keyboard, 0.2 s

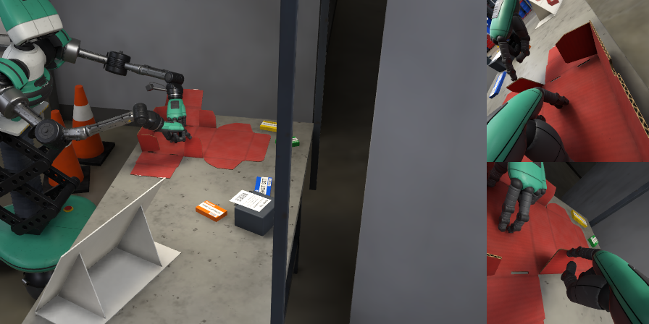R -242 1222 2113, 24 97 -5, 75 -16 64, 0, tips 32 78 95, 34 119 117, 5 40 64, -10 38 59, -22 38 54. L -280 1276 2324, 2 100 -3, -8 3 100, 96, tips 15 13 122, 23 -104 125, 6 -107 125, -10 -40 66, -21 -39 60. Base. Camera 2071, 0 52 85, 100 0 0

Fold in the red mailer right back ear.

R> d4 f14 w22 index 0 -1 1 L> x7
